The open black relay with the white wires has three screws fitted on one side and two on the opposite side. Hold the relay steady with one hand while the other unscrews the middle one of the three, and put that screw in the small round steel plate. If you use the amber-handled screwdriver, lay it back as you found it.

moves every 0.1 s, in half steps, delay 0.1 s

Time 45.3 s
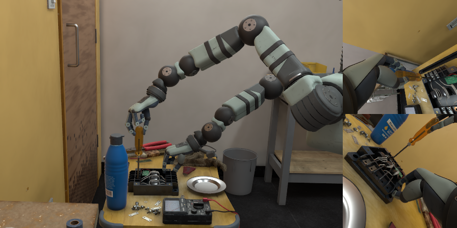C516 R504639558469595495406469487006t513525604i513551606m506538553r491536546e595569599 L479597541504598483590504544016t512475604i520449605m505444605r491464547e564517542

L498504499498406501500
L499504496498412501500
L499504498500416500500
L499504498500426500500
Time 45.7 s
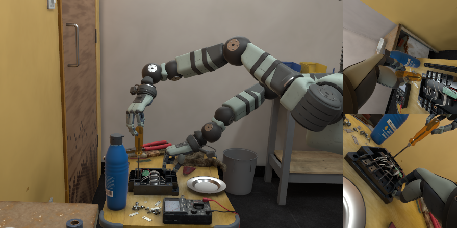C516 R504639558469595495406469487006t513525604i513551606m506538553r491536546e595569599 L478597540513598488545505589016t512475604i520449605m505444605r491464547e554532547

L499504498500438500500
L503498497500462500500
L504492499
L504486501
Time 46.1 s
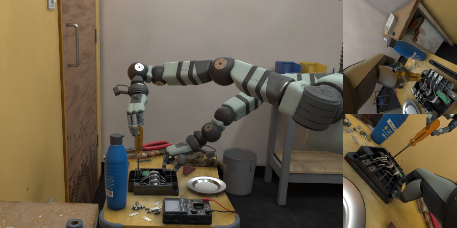C516 R504639558469595496406469486007t513525604i513551606m506538553r491536546e595569599 L478597540517598494511504599016t512475604i520449605m505444605r491464547e545548545

L504482501500502500500
L506482500500518500500
L506486500500536500500
L507490502500562500500
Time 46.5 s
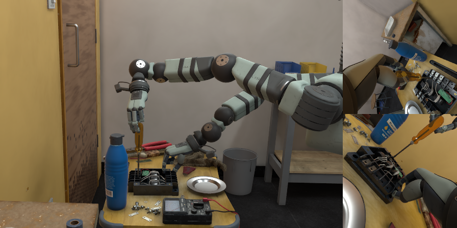C516 R504639558469595496406469486007t513525604i513551606m506538553r491536546e595569599 L478594540516598493519504598016t512475604i520449605m505444605r491464547e546545545

L507494502500586500500
L509496502500604500500e569388487
L509498502500614500500
L511500501500616500500
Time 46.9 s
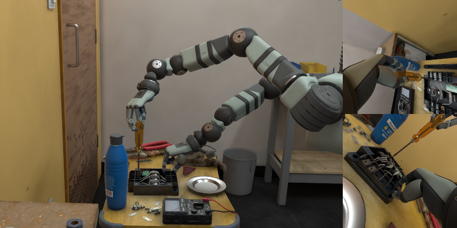C516 R504639558469595495406469486007t513525604i513551606m506538553r491536546e595569599 L478593540509598484573504568016t512475604i520449605m505444605r491464547e558525545

L510500499501616502500
L510500497502616501500
L507500496502616499500
L507500494502616499500
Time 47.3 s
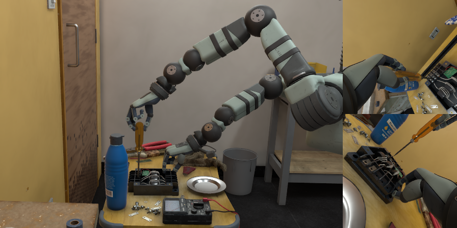C516 R504639558469595495406469486007t513525604i513551606m506538553r491536546e595569599 L480594541494598483600504491016t512475604i520449605m505444605r491464547e567510536

L504500493502616499500
L502498493502616499500t502482493
L500498492500618500500
L500500492500610500500
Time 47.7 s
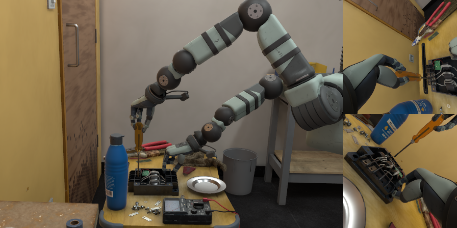C516 R504639558469595496406469487007t513525604i513551606m506538553r491536546e595569599 L480593540484599494561505421016t513475604i520449605m505444605r491464547e558505515

L500502492500600500500
L498502494500582500500
L500504494500560500500
L501506496500534500500
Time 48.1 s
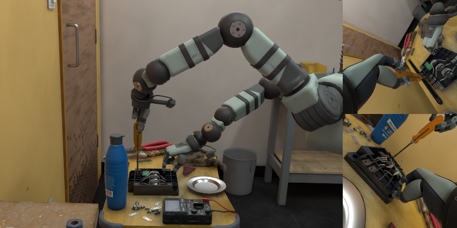C516 R504639557469595496406469486007t513525604i513551606m506538553r491536546e595569599 L480594539483598505499505400016t513475604i520449605m505444605r491464547e544515501

L502508499
hold
Lt500483494
L502498499
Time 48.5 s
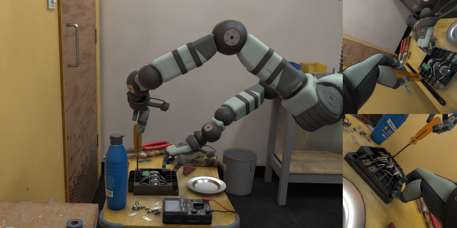C516 R504639557469595495406469486007t513525604i513551606m506538553r491536546e595569599 L480595539483598506489505401016t513475604i520449605m505444605r491464547e540519498

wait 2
L504500501500504500500
L505504503500508500500
L503506503
L502506501500504500500
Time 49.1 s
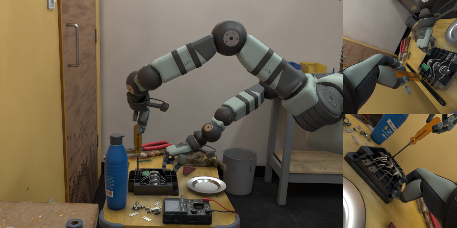C516 R504639558469595496406469486007t513525604i513551606m506538553r491536546e595569599 L480596539484598507487505401016t513475604i520449605m505444605r491464547e539520498

L502506501
L502508499
L502506499
Lt499483494m500515493
